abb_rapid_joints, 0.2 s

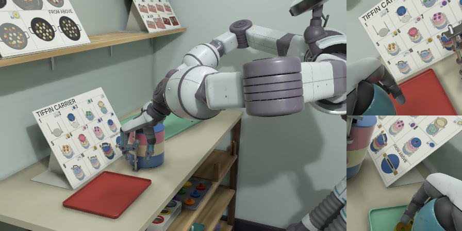R joints 128 47 -124 104 67 -31 41, 765 -168 57, 0 1 -100, 86 51 0, 10, tips 20 36 153, 24 79 155, 9 54 80. L joints 135 69 -121 122 54 -56 67, 674 313 135, 0 1 -100, -100 0 0, 28, tips 21 -25 153, 22 -91 155, 9 -54 93. Torso joints 456. Base. Camera 280 1416 635, 23 -93 -29, -97 -24 1
T_ROB_R: MoveAbsJ [127.8,47.2,-124.2,103.6,66.8,-31.4,41.2], vmax, fine, tool0;
T_ROB_R: g_MoveTo 9.6;
T_ROB_R: Set_thumb [20.4,36.3,152.7];
T_ROB_R: Set_index [23.8,78.6,154.6];
T_ROB_R: Set_middle [8.6,54.1,80.3];
T_ROB_L: MoveAbsJ [135.2,68.7,-121.3,122.3,53.7,-56.2,67.0], vmax, fine, tool0;
T_ROB_L: g_MoveTo 27.6;
T_ROB_L: Set_thumb [21.3,-24.7,153.3];
T_ROB_L: Set_index [22.3,-91.1,154.7];
T_ROB_L: Set_middle [8.7,-54.4,92.5];
Set_torso [456.4];
Set_base [0.0,0.0,0.0];

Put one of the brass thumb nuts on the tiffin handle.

T_ROB_R: MoveAbsJ [132.1,47.5,-123.4,104.9,73.8,-34.2,36.4], vmax, fine, tool0;
T_ROB_R: g_MoveTo 0.0;
T_ROB_R: Set_thumb [23.4,47.3,149.7];
T_ROB_R: Set_index [25.3,67.9,151.7];
T_ROB_R: Set_middle [8.6,55.1,78.9];
T_ROB_L: MoveAbsJ [135.1,68.6,-121.3,122.3,53.7,-56.2,67.1], vmax, fine, tool0;
T_ROB_L: g_MoveTo 27.7;
T_ROB_L: Set_thumb [21.0,-24.4,153.2];
T_ROB_L: Set_index [22.2,-91.1,154.7];
T_ROB_L: Set_middle [8.6,-54.4,92.4];
Set_base [-0.2,0.0,0.0];
